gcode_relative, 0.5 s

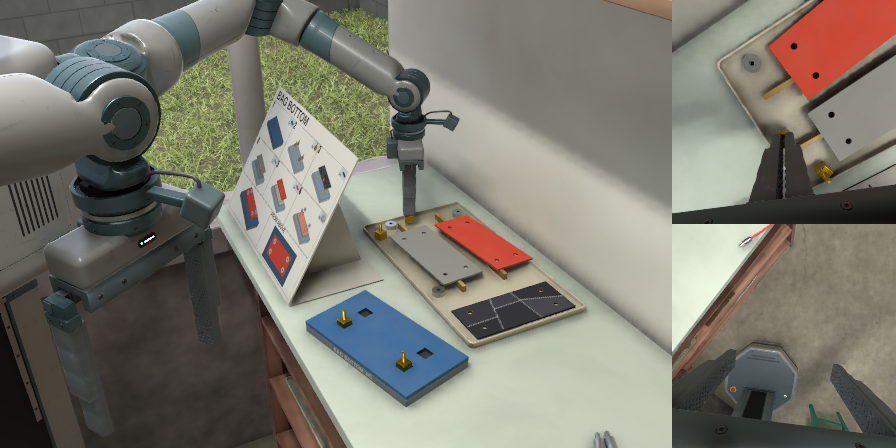R 512 -102 352, 0 0 -100, 0 -100 0, 128. L 284 769 44, 0 0 -100, 57 -82 0, 4. Camera 969 -434 809, -51 70 -50, 82 56 -5

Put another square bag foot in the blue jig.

T2 G91 G1 X45.0 Y-53.1 Z45.5 A-0.2 B0.1 C8.4 S0.0
